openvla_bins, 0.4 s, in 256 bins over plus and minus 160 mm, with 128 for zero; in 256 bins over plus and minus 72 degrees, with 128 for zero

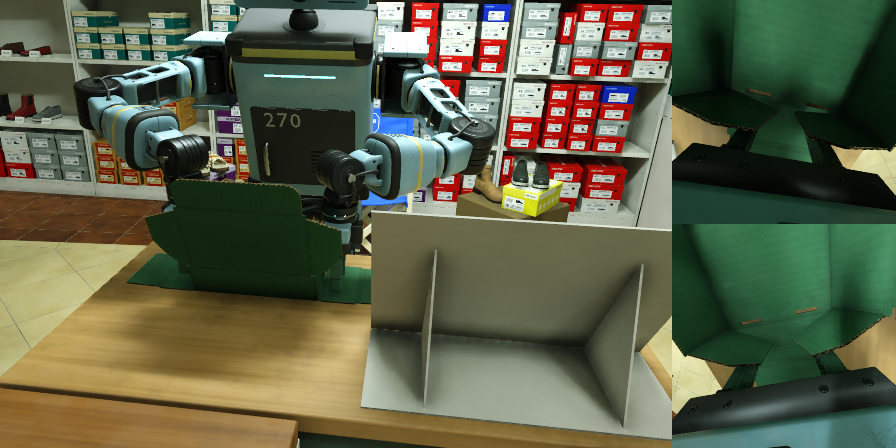R -284 68 1062, -2 93 37, -11 36 -92, 66. L 3 101 1036, -2 93 37, 12 -37 92, 60. Base. Camera 494, 2 -93 -37

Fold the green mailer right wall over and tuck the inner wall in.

128 129 127 128 128 128 153 128 128 128 128 128 128 139 128 128 128
